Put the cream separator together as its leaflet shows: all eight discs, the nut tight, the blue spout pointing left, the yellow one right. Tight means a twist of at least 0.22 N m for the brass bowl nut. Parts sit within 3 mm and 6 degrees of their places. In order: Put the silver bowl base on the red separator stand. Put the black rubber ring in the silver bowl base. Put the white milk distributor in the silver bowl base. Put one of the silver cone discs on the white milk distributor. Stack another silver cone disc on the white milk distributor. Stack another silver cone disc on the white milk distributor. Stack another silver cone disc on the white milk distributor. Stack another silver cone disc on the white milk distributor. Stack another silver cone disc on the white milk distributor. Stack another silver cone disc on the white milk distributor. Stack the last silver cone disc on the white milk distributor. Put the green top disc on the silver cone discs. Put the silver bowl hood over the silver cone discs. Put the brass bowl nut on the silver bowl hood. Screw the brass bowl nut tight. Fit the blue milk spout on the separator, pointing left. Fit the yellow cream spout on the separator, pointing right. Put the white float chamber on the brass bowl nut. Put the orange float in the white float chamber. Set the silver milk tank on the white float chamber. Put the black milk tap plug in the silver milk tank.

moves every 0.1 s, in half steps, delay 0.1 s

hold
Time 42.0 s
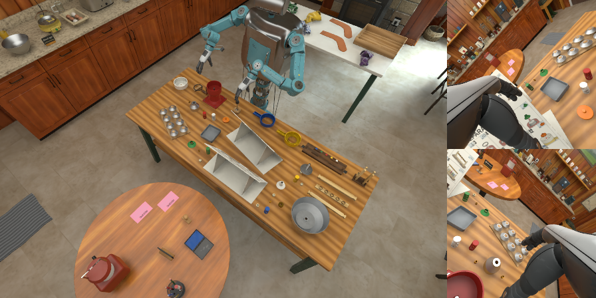C558 R464795609500600500428500431096t515488623i521606624m504606625e465776691 L529800547500600500572500569096t515512623i523394624m506394625e611775538

hold
Li501500500
Li502500500m501500500
Li502500500m502500500
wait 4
R498500502 L504500498i501502501
R486500516 L522504486500496500500t500495501i501509501m500506500
R470500532 L544506470500490500500t500489501i500514501m500512500
R454502550 L568510454500484500500t500489501i500512500m500512500
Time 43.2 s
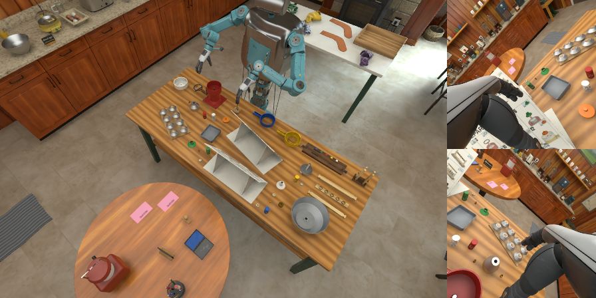C558 R462796611500600500428500431096t515488623i521606624m504606625e465776693 L531800545500600500571500571095t515509624i524401626m506397625e613775538

R440502562 L584512444500480500500t500487500i500510500m500512500
R434502570 L590514438500478500500t500488500i500511500m500512500
R432502570 L592514438500478500500t500488500i500512500m500512500
R432502570 L592514438500478500500t500488500i500511500m500512500
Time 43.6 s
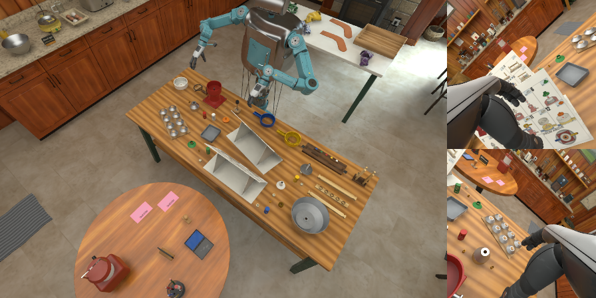C558 R450796624500600500428500431096t515488623i521606624m504606625e465773708 L549803533500600500560500580064t515494624i524416626m506413625e631772538

R432500570 L592514436500478498500t500489500i500512500m500512500
R432500572 L592514436500478498500t500490500i500505500m500512500
R434502568 L592514438500478500500t500491500i500506500m500505500
R444502558 L592514438500478500500t500497500m500505500
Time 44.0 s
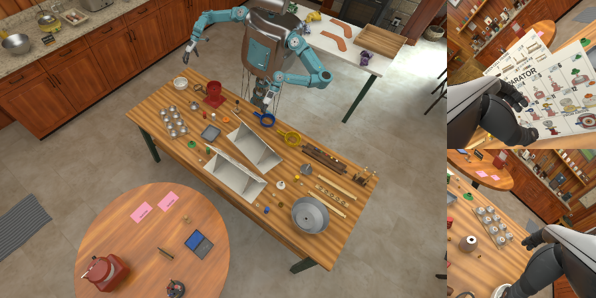C558 R436796639500600500428500431096t515488623i521606624m504606625e468765724 L568806519500600500546500589038t515481624i524427626m506428625e651762542

R458502544 L592512436500478500500t500497500
R476500524 L592514436500478500500t500498499i500502499
L592514438500478500500t500490498i499506499m500505499
L592514438500478500500t500499500i500501500m500501500
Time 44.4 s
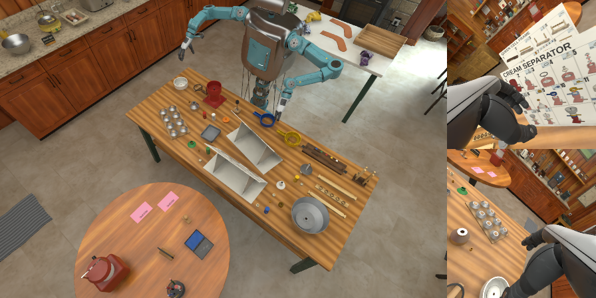C558 R428796647500600500428500431096t515488623i521606624m504606625e470760732 L587809506500600500532500595030t515476624i524431625m506431625e664747548

L592512436498478500500t500495499i500503500m500503499
L592514438498478498500t500503501i501497500m500497500e516470518
L592514438500478498500
L592514436500478500500
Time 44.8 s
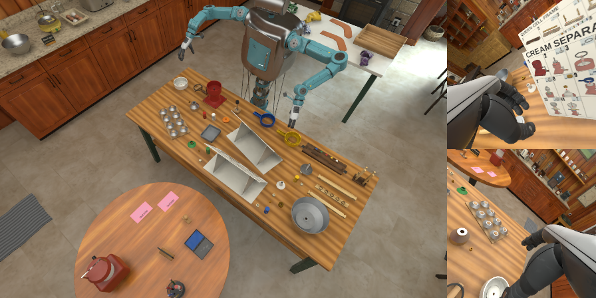C558 R428796647500600500428500431096t515488623i521606624m504606625e470760731 L607812492500600500516500599025t515473624i524433625m506432625e669737552

L592514438500478500500
L592514438500478500500t500501500
L592514438500478500500
L592514438498478500500
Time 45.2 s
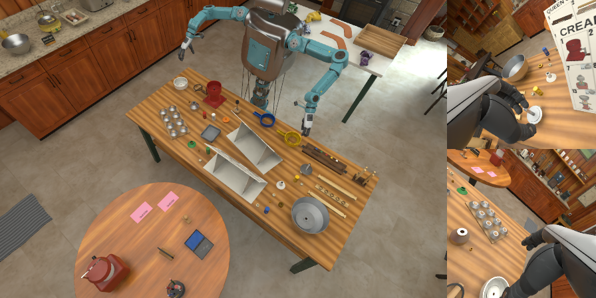C558 R428796647500600500428500431096t515488623i521606624m504606625e470760731 L626814479500600501500499600029t515475624i524431625m506430625e670734553

L592514438498478498500
L592514436500478498500
L590512438500478500500
L578512448498482500500
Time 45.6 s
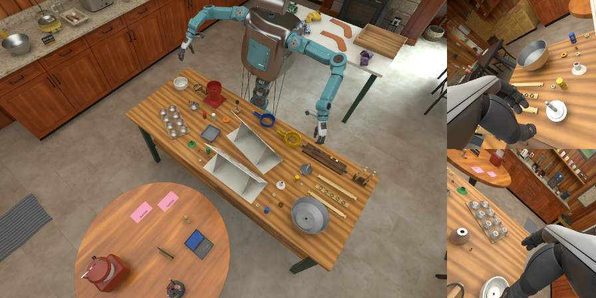C558 R428796647500600500428500431096t515488623i521606624m504606625e470760731 L645817465500600501484499599029t515475624i524431625m506430625e668739551

L560508460498486498500
L532504476
L510502492
hold
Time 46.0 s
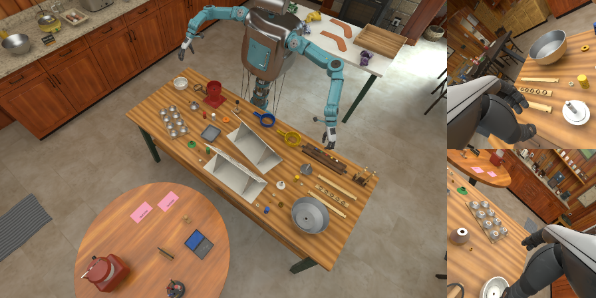C558 R428796647500600500428500431096t515488623i521606624m504606625e470760731 L656819458500600501476499597029t515475624i524431625m506430625e665746549

hold
hold
B498503495
B493512481
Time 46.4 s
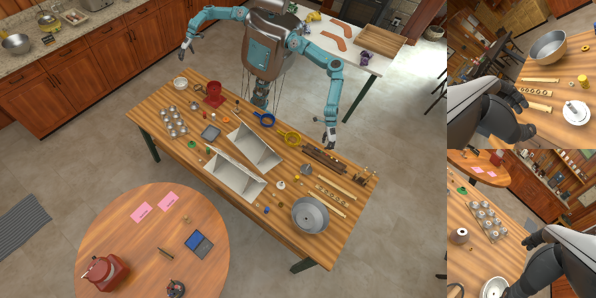C558 R428796647500600500428500431096t515488623i521606624m504606625e470760731 L655819458500600500476500597029t515475624i524431625m506430625e665746549

B487524463
B483531453
B484529455
B488521468
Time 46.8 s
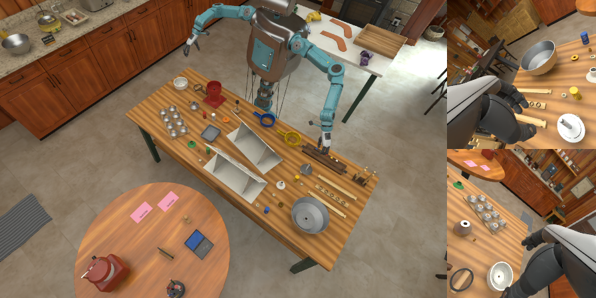C558 R440796660500600500421500439096t515488623i521606624m504606625e487760739 L644819447500600500487500599029t515475624i524431625m506430625e664746538

B495509486
hold
hold
hold
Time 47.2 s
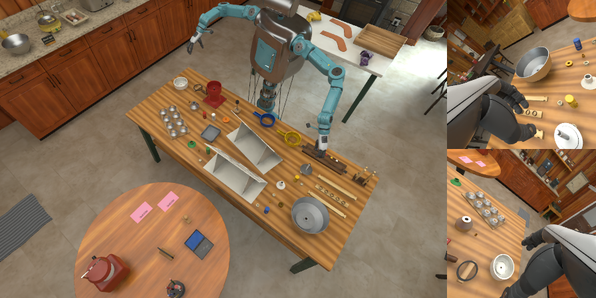C558 R444796665500600500418500443096t515488623i521606624m504606625e498760742 L639819444500600500491500600029t515475624i524431625m506430625e663746532

hold
hold
L500500500
hold
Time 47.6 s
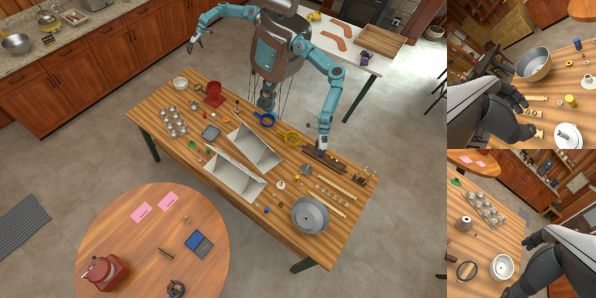C558 R444796665500600500418500442096t515488623i521606624m504606625e498760742 L640819444500600500491500600029t515475624i524431625m506430625e663746532

hold
hold
R500504500 L500504500
R500518500e500520498 L500516500e498514498
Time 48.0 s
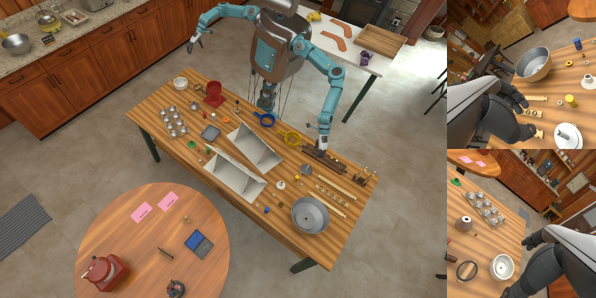C558 R444796665500600500418500442096t515488623i521606624m504606625e498760742 L640819444500600500491500600029t515475624i524431625m506430625e663746532

R500534500e498538498 L500534500e498528498
R500548498e498550498 L498548500e496538496
R498552500e498548500 L498552500e494540496
R498550500e498546500 L500550500500500500500e494538496
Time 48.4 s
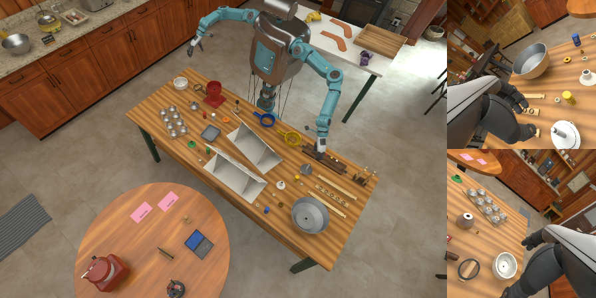C558 R444804665500600500418500442096t515488623i521606624m504606625e498767742 L640827444500600500491500600029t515475624i524431625m506430625e663751532

R500546502e498542500 L500544500e496536496
R500540500e498538500 L500540500e496532496
R500538500e496536500 L500538500e496528496
R500538500e496538500 L500540500e494530496
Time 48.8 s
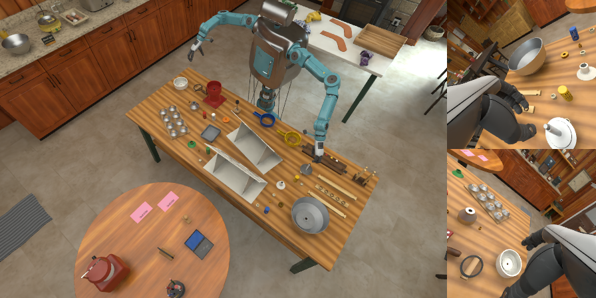C558 R443814665500600500418500442096t515488623i521606624m504606625e498776742 L640837444500600500491500600029t515475624i524431625m506430625e662759531

R500540500e496538502 L500540500e494530496
R500540500e496536502 L500540500e494530496
R502534500e496534502 L500534500e496524498
R502520500e498524502 L500520500e496514498
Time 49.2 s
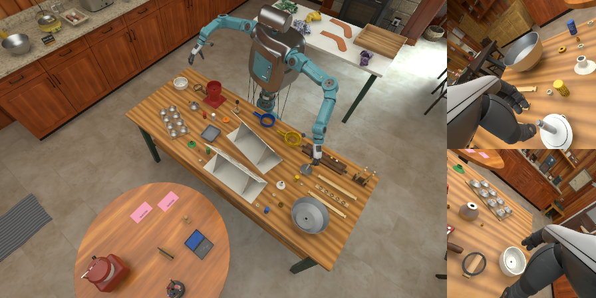C558 R443822665500600500418500442096t515488623i521606624m504606625e497784743 L640845444500600500491500600029t515475624i524431625m506430625e660765530

Re498510500
R500498502
hold
hold
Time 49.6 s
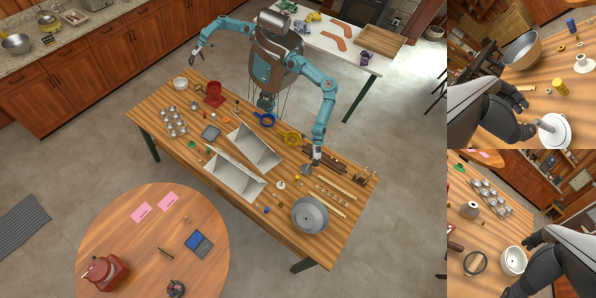C558 R444823665500600500418500442096t515488623i521606624m504606625e497787743 L640846444500600500491500600029t515475624i524431625m506430625e660766530

hold
L500502502
L500502502500500502500
hold
L500500500
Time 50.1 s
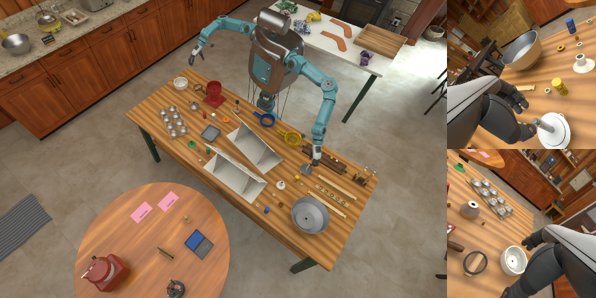C558 R444824665500600500418500442096t515488623i521606624m504606625e497787743 L640847444500600500491500600029t515475624i524431625m506430625e660766530

hold
hold
L500520500
L500542500
L500562500
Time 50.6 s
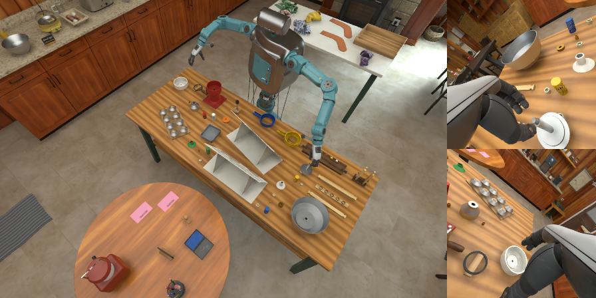C558 R444824665500600500418500442096t515488623i521606624m504606625e497787743 L639849444499600500491500600029t515475624i524431625m506430625e660767530

L500566500
L500556500
L500538500
L500520500
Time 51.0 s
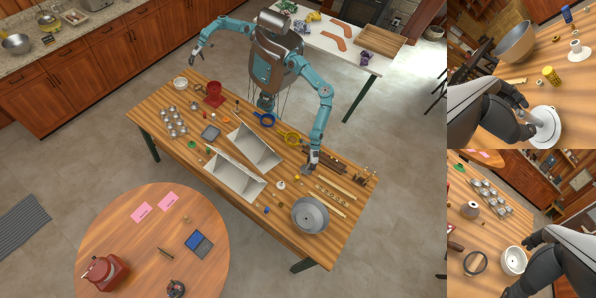C558 R444824665500600500418500442096t515488623i521606624m504606625e497787743 L640861444500600500491500600029t515475624i524431625m506430625e658776529

hold
hold
Lt500498500i500502500m500502500
Lt500492500i500507500m500508500
Lt500494500m501506500
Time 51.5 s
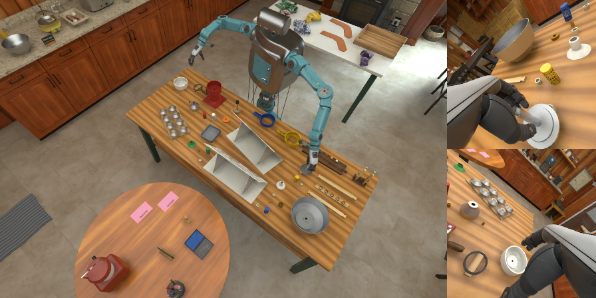C558 R444824665500600500418500442096t515488623i521606624m504606625e497787743 L640863444500600500491500600028t515474624i524432625m506431625e658779528

Lt500495499i499501500m500501499
Lt499500500i500501500m500501500
Lt500497500i500504500m500504500
Lt500498501i500504501m500503501
Lt500497500i500504500m500504500
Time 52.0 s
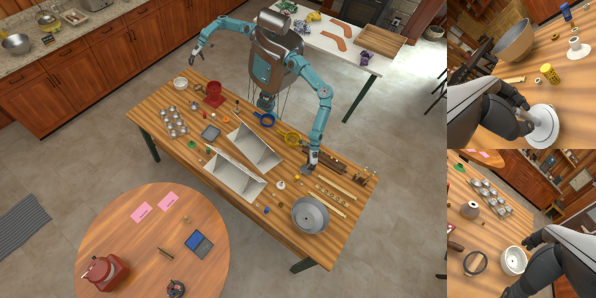C558 R444824665500600500418500442096t515488623i521606624m504606625e497787743 L640863444500600500491500600015t515468624i524438625m506438625e658779528

Lt500497499m500501499
Lt501491497i499505498m500505498
Lt501487496i499506498m500506498
Lt501490497i499505498m500505499
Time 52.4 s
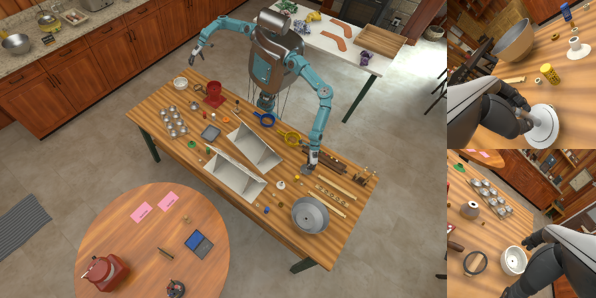C558 R444824665500600500418500442096t515488623i521606624m504606625e497787743 L640863444500600500491500600009t515465624i524441625m506441624e658779528

hold
hold
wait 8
Le498498498
hold
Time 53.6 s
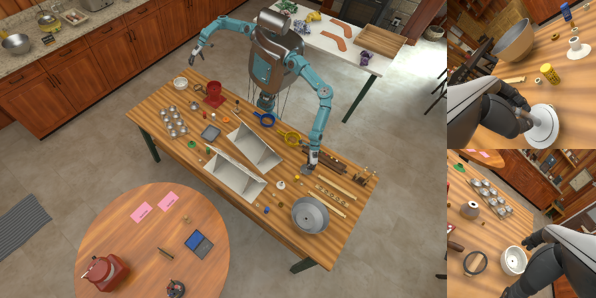C558 R444824665500600500418500442096t515488623i521606624m504606625e497787743 L640863444500600500491500600008t515465624i524441625m506442625e658779528

hold
Le500498498
L500500500
Le500498498
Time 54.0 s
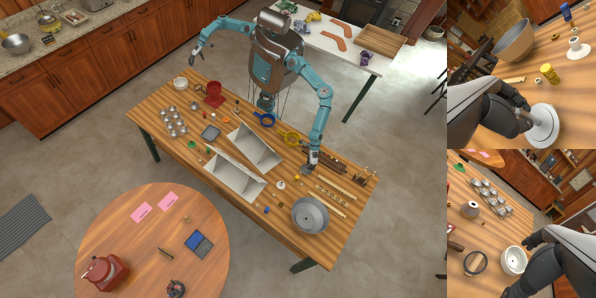C558 R444824665500600500418500442096t515488623i521606624m504606625e497787743 L639863444500600500491500600008t515465624i524441625m506441625e657778528

hold
L500494500500502500500m499505498
L500472500500508500500t501492498i499504499m499504498
Re502500500 L498442502500516500500e530480518
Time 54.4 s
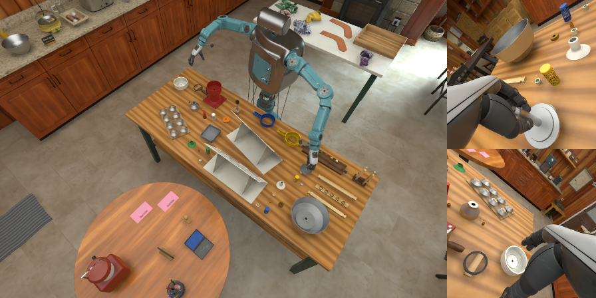C558 R444824665500600500418500442096t515488623i521606624m504606625e497787743 L639862444500600500492500600008t515465624i524441625m506442625e657778528

Re500500500 L488420514500524500500t501490497i499505499m500504498e548480532
L470400532500532500500t501489496i499507498m500505497e564482546
L456386552500540502500t501488495
L442392570502544502500t501488496
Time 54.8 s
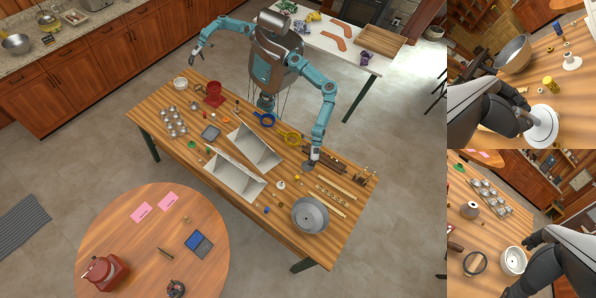C558 R444824665500600500418500442096t515488623i521606624m504606625e497787743 L637848446501600499506500600007t516464624i524441625m506442624e663773531

L440408564500538502500
L440424556502532500500m500505498
L434434560502532502500
L430444568500534502500e518498520
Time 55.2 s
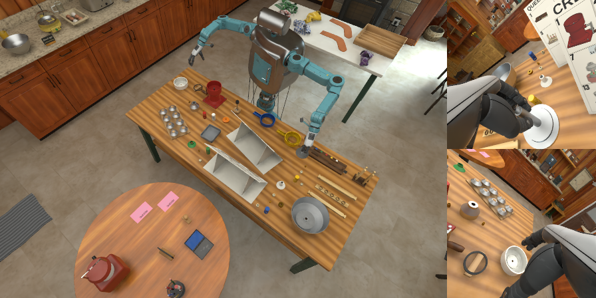C558 R444824665500600500418500442096t515488623i521606624m504606625e497787743 L625830460500600500533500594007t516464623i525441625m506442624e674771541

L426460574500534500500e512502514
L422472576500532500500e506500508
L422478576502532502500e502502502
L420480578502532502500
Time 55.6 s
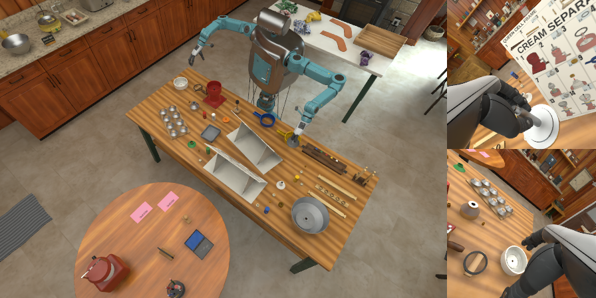C558 R444824665500600500418500442096t515488623i521606624m504606625e497787743 L610823476501600499554500584007t516464623i525441625m506442624e677771544

L420480578500532502500t500489497
L422486578500534500500
L422484576502534500500
L424484578502532500500t500490497
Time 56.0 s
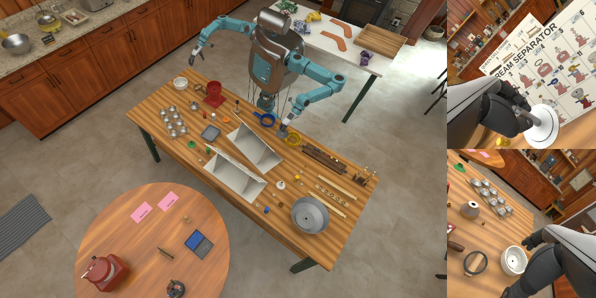C558 R444824665500600500418500442096t515488623i521606624m504606625e497787743 L593820492500600499573500569007t515464624i525441625m506442624e676771543

L424482578500532500500t500492497i498506498m500504498
L424484578500532500500t500493497i498505498m500503498
L424484576502532502500t500494498m500503499
L424484576502532502500
